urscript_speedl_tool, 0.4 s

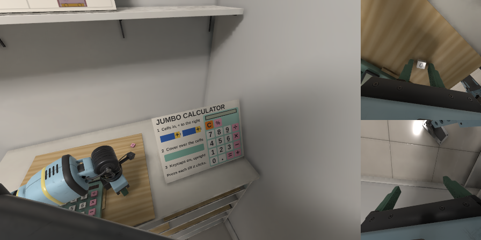R 332 994 -144, 0 100 1, -64 0 77, 110. L -240 609 267, 1 100 1, 67 0 -74, 38. Base. Head 12 41. Camera 1439, 0 66 76, 100 0 0

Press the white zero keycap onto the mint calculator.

speedl(in_tool([0.000, 0.000, 0.000, 0.00, 0.00, 0.00]), a=5) # right
rq_move(0) # right
speedl(in_tool([0.000, -0.001, 0.012, 0.00, 0.00, 0.00]), a=5) # left
rq_move(255) # left
set_base([0.000, 0.000, 0.000])
set_head([0.00, 0.00])
